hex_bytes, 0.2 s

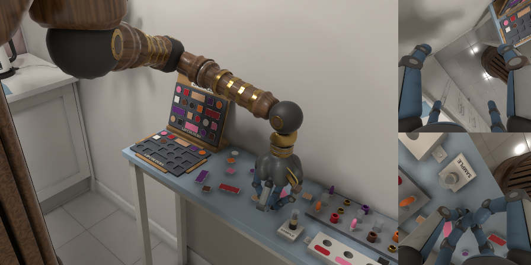R 216 684 740, 1 100 0, -82 1 57, 8, tips 0 -9 178, 34 0 132, 0 18 178, 17 0 149. L -384 381 1321, 0 100 0, 89 0 -46, 195, tips 0 110 179, 110 0 179, 0 -110 179, -110 0 179. Base. Camera 709, 0 52 86, 100 0 0

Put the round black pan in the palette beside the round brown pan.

7FE7FC7EE800800800FFF800800800800800800800800800800800800800800800800800800000800800800800800800800800800800800800800800800
